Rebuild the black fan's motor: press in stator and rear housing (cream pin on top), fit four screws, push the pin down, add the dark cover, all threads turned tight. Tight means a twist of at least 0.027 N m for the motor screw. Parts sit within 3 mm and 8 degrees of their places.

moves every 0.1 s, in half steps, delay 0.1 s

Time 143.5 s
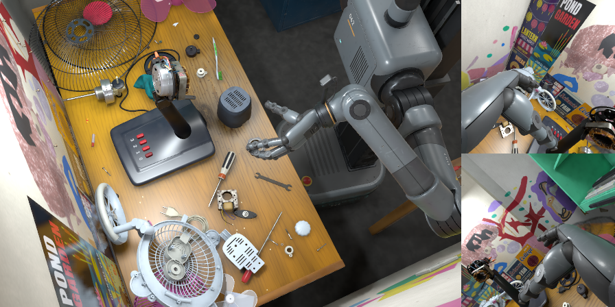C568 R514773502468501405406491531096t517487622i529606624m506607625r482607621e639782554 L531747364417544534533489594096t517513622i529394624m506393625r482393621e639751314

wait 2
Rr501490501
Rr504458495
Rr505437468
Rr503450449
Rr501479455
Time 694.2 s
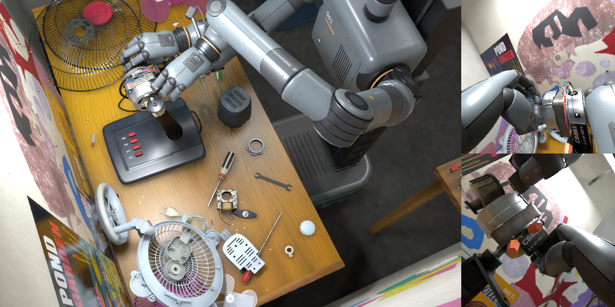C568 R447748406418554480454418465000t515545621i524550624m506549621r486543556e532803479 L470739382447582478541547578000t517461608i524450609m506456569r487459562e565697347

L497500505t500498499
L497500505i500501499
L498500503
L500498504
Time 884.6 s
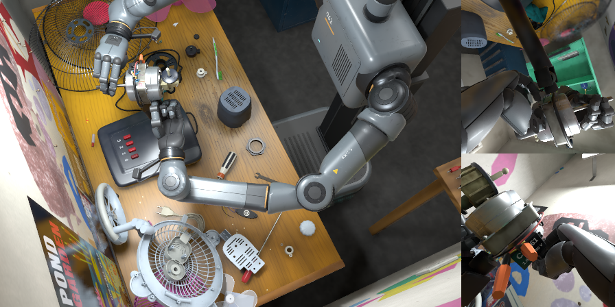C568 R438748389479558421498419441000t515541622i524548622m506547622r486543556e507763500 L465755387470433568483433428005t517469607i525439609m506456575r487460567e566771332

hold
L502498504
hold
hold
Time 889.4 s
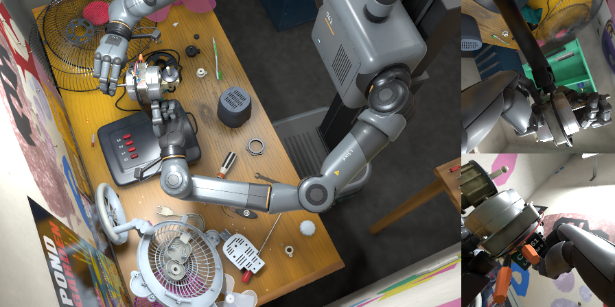C568 R438747388479558422498420441000t515541622i524548623m506547622r486543556e507763500 L465755387470433568486433427000t517463606i524447609m506455564r486457557e567771332

L510496503t501495499i499507496
Ri499489495 L511496502t501494498i499508495
L511496502t501492497i499509494
Lt502491496i499510493
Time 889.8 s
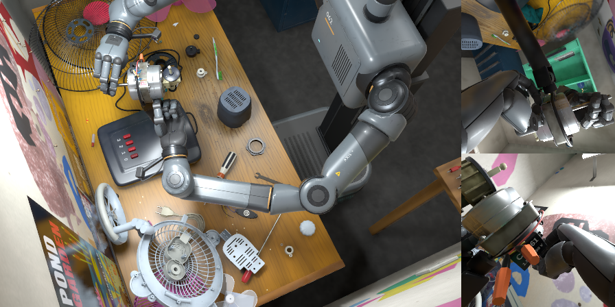C568 R438747389479558421498420441000t515541622i524548623m506547622r486543556e507763500 L466755388470433568486433427000t517462607i524447609m506455564r486457556e568772331

Li499511492
L504496500
Lt502490496i499512492
Rt505527487i499489494m500492495r500500501
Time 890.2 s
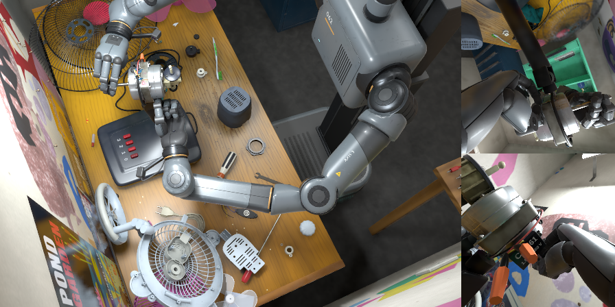C568 R438747389479558422498420441000t515541622i524548623m506547622r486543556e507763500 L467755388470433568486433427000t517462607i524447609m506455564r486457556e568772331

Rt504516493i500497497m500499498r500499503
Rt502499500i501509501m500510502r500497507
Rt501489502i501514502m500515503r500499506
Ri501512502m500513503r500499506
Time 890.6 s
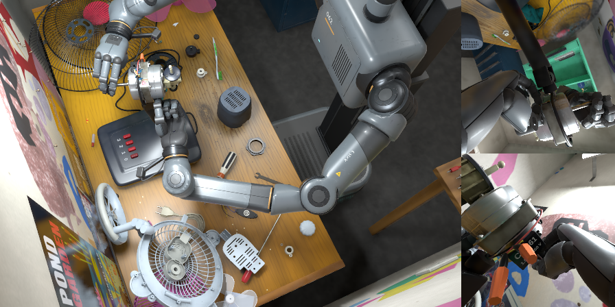C568 R438747389479558421498419441002t517538623i524556624m506556623r487540562e507763500 L467755388470433568486433427000t517461607i525447609m506455564r486457556e568772331

Rt500491501r500500505
Rt500496500i500503500
Rt500499500
R503500499
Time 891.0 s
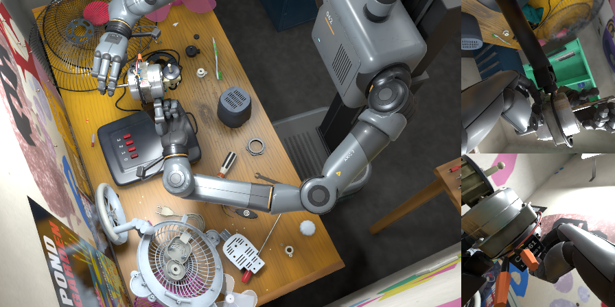C568 R438747389479558422498420441017t517530624i525563625m506563625r487540567e507762501 L467755388470433568486433427000t517461607i525446609m506455564r486457556e568772331

R502496504
R503492507
R504492509
R504492509
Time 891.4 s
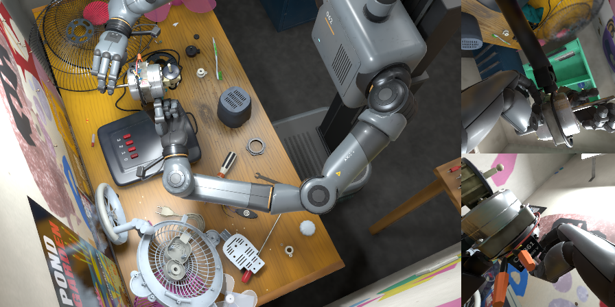C568 R438746390479559422498420441017t517530624i525564624m506563625r487540567e507762501 L467755388470433568486433427000t517461607i525446609m506455564r486457556e568772331

R504492509
R503492507
R502494504
hold
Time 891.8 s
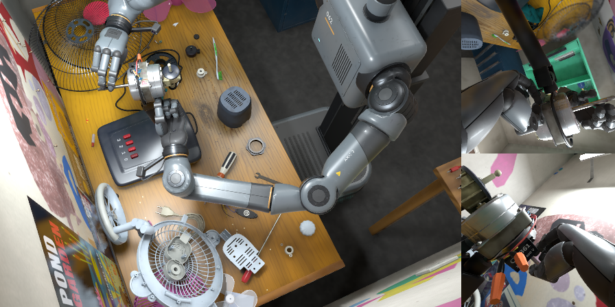C568 R438745392479559422498420440017t517530624i525564624m506563625r487540567e507762502 L467755388470433568486433427000t517461607i525446609m506455564r486457556e568772331

Li499513491
hold
hold
hold
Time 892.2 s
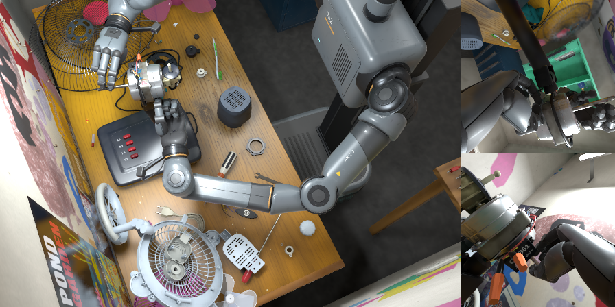C568 R438745392479559422498420441017t517530624i525564624m506563625r487540567e507762502 L467755388470433568486433427000t517461607i525446609m506455564r486457556e568772331

R505498499
R507498497
hold
hold
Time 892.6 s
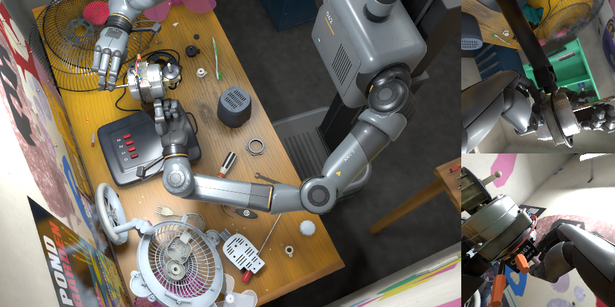C568 R438745392479559422498420441017t517530624i525564624m506563625r487540567e507762502 L467755388470433568486433427000t517461607i525446609m506455564r486457556e568772331

R503498495
R502500489
R502500489
R501500491
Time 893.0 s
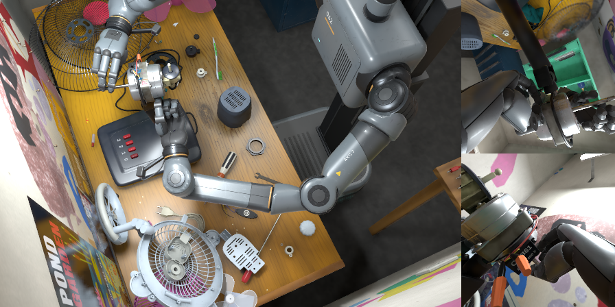C568 R438745390479559422498420441017t517530624i525564624m506563625r487540567e507762501 L467755388470433568486433427000t517461607i525446609m506455564r486457556e568772331

hold
Lt502492496i499513490
hold
hold
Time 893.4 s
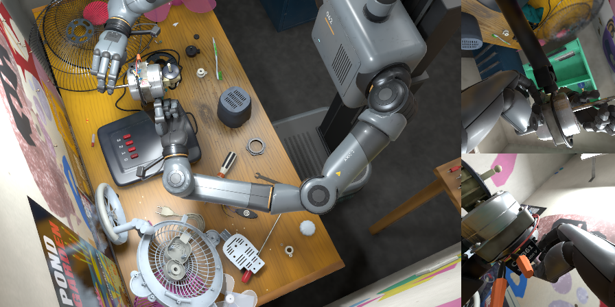C568 R437745389479559422498420441017t517530624i525564624m506563625r487540567e507762501 L467755388470433568486433427000t517461607i525446609m506455564r486457556e568772331

Rt500506500i500496500m500494500
hold
Rt500506500i500495500m500494500
Rt500506499i500495500m500494499
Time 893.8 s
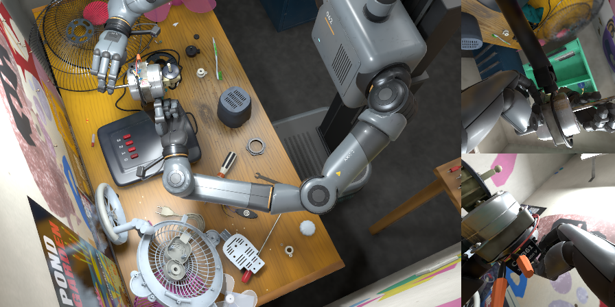C568 R437745390479559422498420441008t517535624i525560625m506558625r487540567e507762501 L467755388470433568486433427000t517461607i525446609m506455564r486457556e568772331

Rt500501499i500495500m500499499
Ri500495500
Ri500495500
Rt501513496i500495498m500493497r500500499
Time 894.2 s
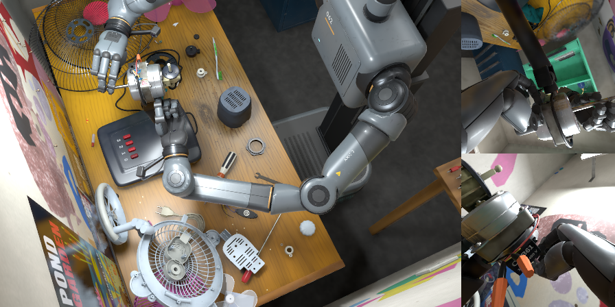C568 R438745389479559422498420441005t516534624i524555625m506558625r487540567e507762501 L467755388470433568486433427000t517461607i525446609m506455564r486457556e568772331

Rt503524491i499491495m500488495r500500497
Rt505532485i499487493m500484492
Rr500500497
Rt505530486r500500497
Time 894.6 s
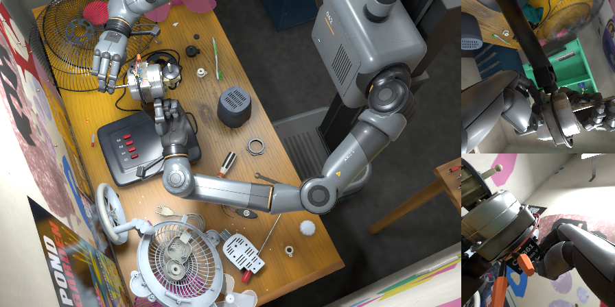C568 R437746389479559422498420440001t516537623i524553624m506556624r487540564e507762501 L467755388470433568486433427000t517461607i525446609m506455564r486457556e568772331

Rr500500497
Rr500500497
hold
Rr500501497
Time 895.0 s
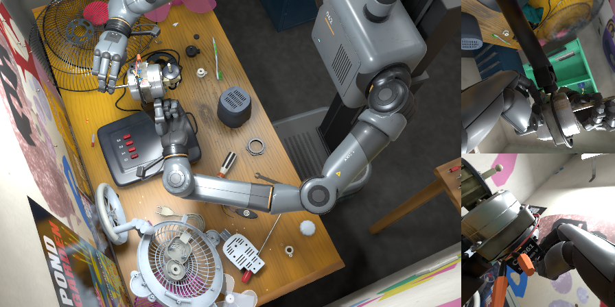C568 R437746389479559422498420440001t516537623i524553624m506556624r487541560e507762501 L467755388470433568486433427000t517461607i525446609m506455564r486457556e568772331

hold
hold
Rr500501498
R503494502 Lt502492497i499514489
